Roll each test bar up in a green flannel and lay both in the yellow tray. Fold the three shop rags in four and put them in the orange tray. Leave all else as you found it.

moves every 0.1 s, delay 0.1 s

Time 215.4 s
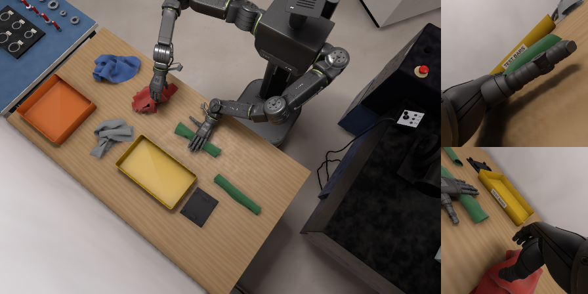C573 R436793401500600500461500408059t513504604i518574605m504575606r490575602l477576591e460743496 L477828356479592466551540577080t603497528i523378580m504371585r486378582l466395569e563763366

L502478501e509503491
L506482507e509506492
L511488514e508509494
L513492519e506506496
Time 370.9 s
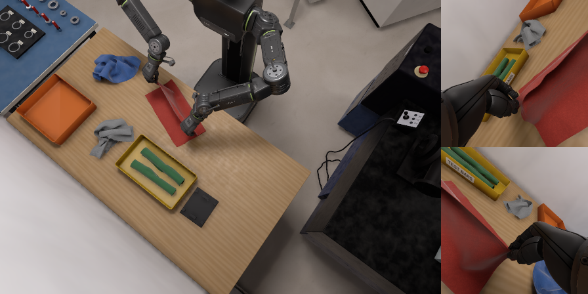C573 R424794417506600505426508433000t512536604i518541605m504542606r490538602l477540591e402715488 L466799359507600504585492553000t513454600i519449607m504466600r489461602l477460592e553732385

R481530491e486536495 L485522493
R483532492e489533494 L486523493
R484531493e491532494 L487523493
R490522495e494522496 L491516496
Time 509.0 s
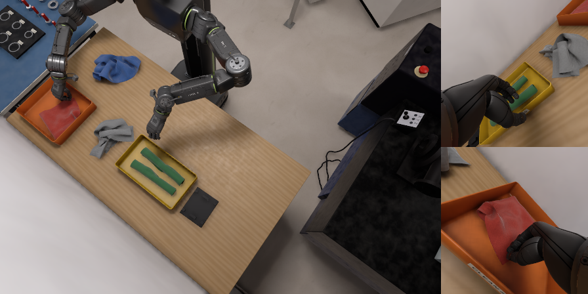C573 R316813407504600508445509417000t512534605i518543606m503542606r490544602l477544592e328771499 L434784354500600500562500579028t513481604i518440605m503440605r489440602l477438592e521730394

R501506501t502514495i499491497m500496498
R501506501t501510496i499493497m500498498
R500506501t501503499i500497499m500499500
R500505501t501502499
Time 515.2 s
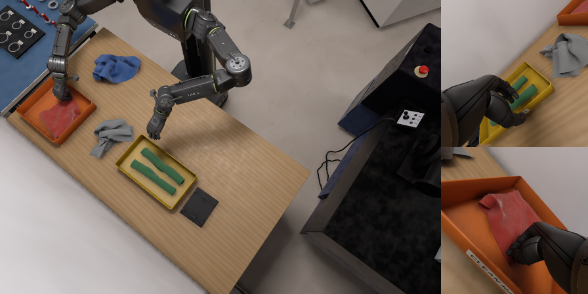C573 R313817409504600508449509414000t511542602i517537604m503541606r490538602l477540592e327772501 L434784354500600500562500579028t513481604i518440605m503440605r489440602l477438592e521730394

R492500507500497500500
R492501508500497500500
R491501507500497500500
R491501506500497500500
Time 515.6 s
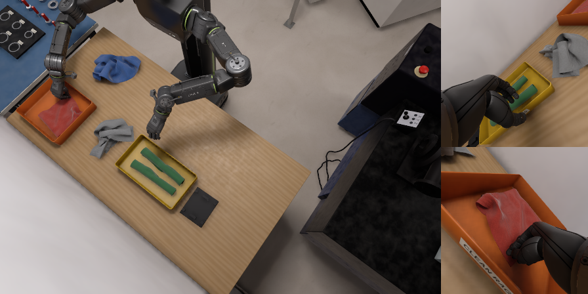C573 R311817411504600508452509412000t511542602i518537604m503541606r490538602l477540592e327771503 L434784354500600500562500579028t513481604i518440605m503440605r489440602l477438592e521730394

R491501504500497500500
R491501504500496500500
R491500504500496500500
R490500504500496500500
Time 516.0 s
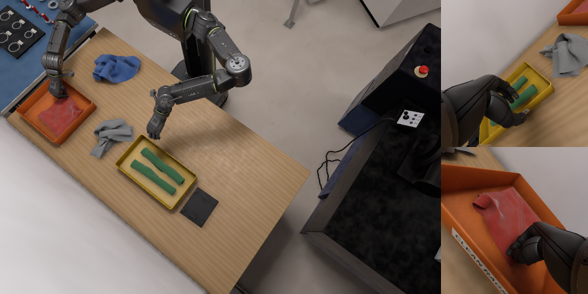C573 R307817412503600508457509410000t511542602i518537604m503540606r490538602l477540592e326771504 L434784354500600500562500579028t513481604i518440605m503440605r489440602l477438592e521730394

R490501504499496500500
R490501504499496500500
R491501504500496500500
R491500504500496500500
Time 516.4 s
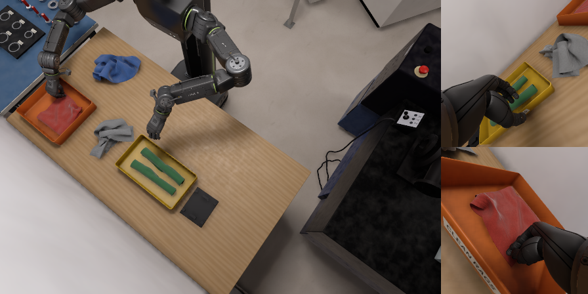C573 R304817413503600508461508408000t511542602i518537604m503540606r490538602l477540592e326771505 L434784354500600500562500579028t513481604i518440605m503440605r489440602l477438592e521730394

R493500503
hold
hold
hold
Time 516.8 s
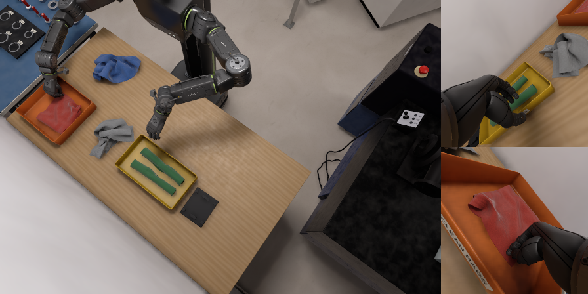C573 R302817414503600508463508407000t511542602i518537604m503541606r490538602l477540592e326770505 L434784354500600500562500579028t513481604i518440605m503440605r489440602l477438592e521730394

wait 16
R500499501
R500493501499501500500t506524485i498487493m502490494r499503500l499502500
R500485500498502500500t503504496i500502499m500503498r499510501l498510501
R501479499497502501500t502482503i500518502m500515500r499517501l499520501
R503475499497503501500t502475503i501521502m501518500r500517501l500520500
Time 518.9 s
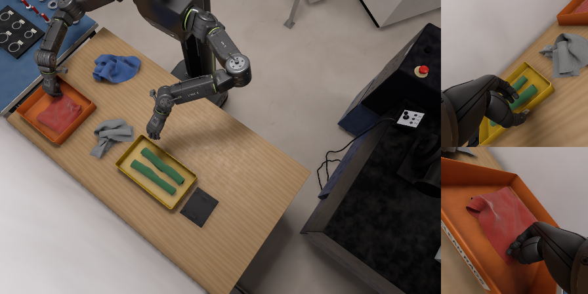C573 R302813413503600506462507408000t511542601i518541604m502545605r489547603l475549593e326769506 L434784354500600500562500579028t513481604i518440605m503440605r489440602l477438592e521730394

R511469496497504501500t502476504i500516502m500512501r501510499l502512499
R519461492497506502500i500510500m501508499r501508499l501506499
R525455489497507502500e498485493
R528455488496507502500l500501500
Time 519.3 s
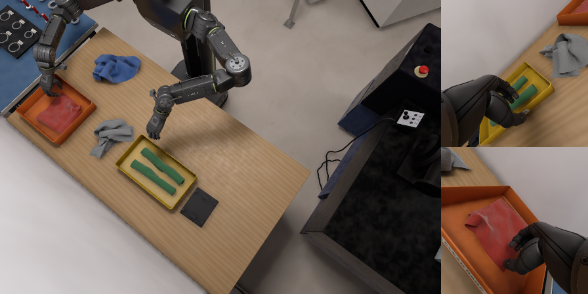C573 R306803411501600503457503410027t512519605i518558606m503559605r490559602l477562592e325767506 L434784354500600500562500579028t513481604i518440605m503440605r489440602l477438592e521730394

R534464485497506501500
R541474482497504501500e501485482
R545482480498503501500e502481477
R546484480498503501500e502475478
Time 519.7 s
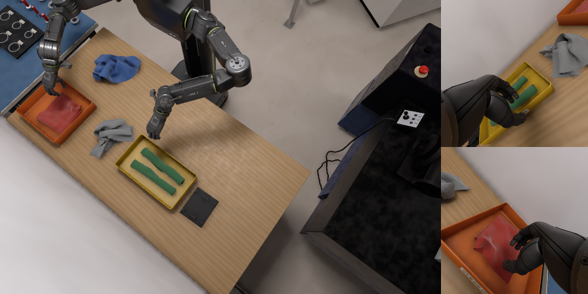C573 R318791405499600499451499413030t513518605i518560605m503561605r490561602l477562592e325762502 L434784354500600500562500579028t513481604i518440605m503440605r489440602l477438592e521730394

R547485480498503501500e504475475
R547485480498504501500e506473473
R546485480498504501500e509473469
R544486481e512472469
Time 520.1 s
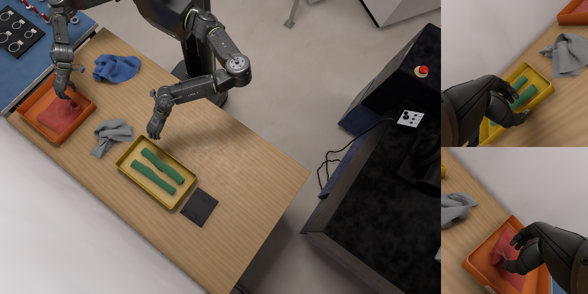C573 R336786397497600496447495416030t513518605i518560605m503561605r490561602l477562592e327751491 L434784354500600500562500579028t513481604i518440605m503440605r489440602l477438592e521730394

R530490487499502500500e509480478
R515495494
R504497499
hold
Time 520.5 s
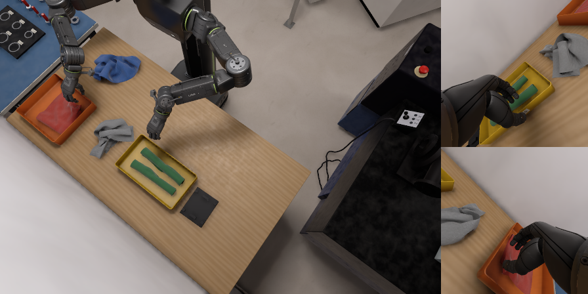C573 R344783393497600496445495417030t513518605i518560605m503561605r490561602l477562592e329746486 L434784353500600500562500579028t513481604i518440605m503440605r489440602l477438592e521730394

hold
hold
L485504502500507500500t500499500r500501500l500501500
L470507504500515500500t500492499i500503500m500502500
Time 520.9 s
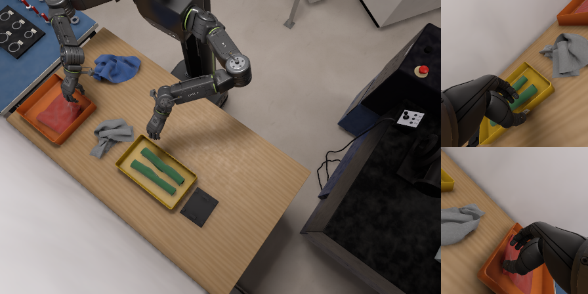C573 R344783393497600496445495417030t513518605i518560605m503561605r490561602l477562592e329746486 L433784354500600500563500578028t513481604i518440605m503440605r489440602l477438592e520730393

L459510505500520500500t500499500i499500500m500501500
L455511505500521500500t500492498i500504499m500503499
L455511505499522501500t500503500i500500501m501500500
L455511505499522501500m500499500e461502489
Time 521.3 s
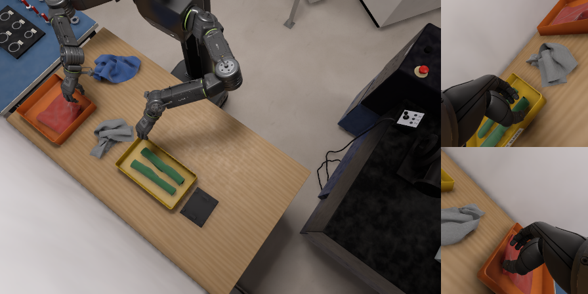C573 R344783393497600496445495417030t513518605i518560605m503561605r490561602l477562592e329746486 L418788355501600500580499560020t513475603i518443605m503442605r489441602l477439592e509730389

L456511505499522501500m500499500
L457512505500521501500t500502501
L462515504499519501500i500500499
L469518502499516502500
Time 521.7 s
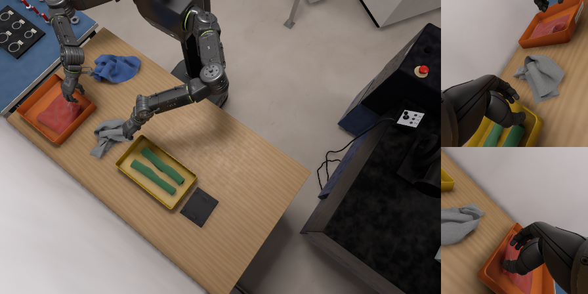C573 R344783393497600496445495417030t513518605i518560605m503561605r490561602l477562592e329746486 L404792356500600500593499538026t513480604i518442606m503441605r489441602l477439592e495733385

L474520500499514503500
L476521500499513503500
L477522500499512503500
L478522500499511503500
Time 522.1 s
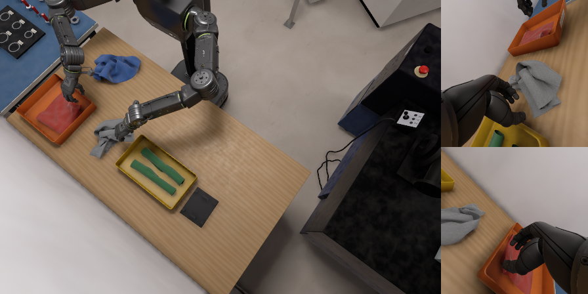C573 R344783393497600496445495417030t513518605i518560605m503561605r490561602l477562592e329746486 L394800356498600500598502522026t513480605i518442605m503441605r489441602l477439592e487740384

L485521500499508502500
L493521500
L498520501
L501520501e494510500
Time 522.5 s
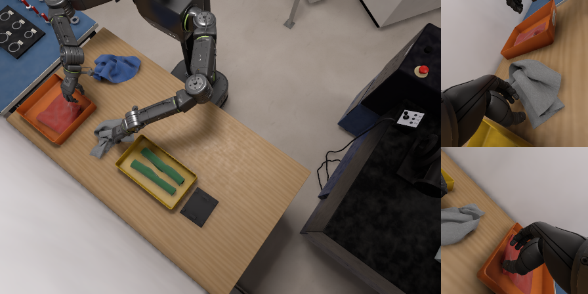C573 R344783393497600496445495417030t513518605i518560605m503561605r490561602l477562592e329746486 L390807355496600499599504515026t513480605i518442605m503441605r489441602l477439592e483747383

L501514501e495506500
hold
hold
hold
